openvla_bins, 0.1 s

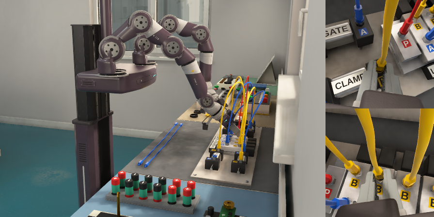R 344 113 1604, 71 67 22, 8 24 -97, 12. L 326 67 1785, 48 80 -35, -75 17 -65, 12. Base. Camera 559, 0 -97 -23

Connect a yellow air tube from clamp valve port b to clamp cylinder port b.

127 128 128 128 128 128 1 128 128 128 128 128 129 1 128 128 128
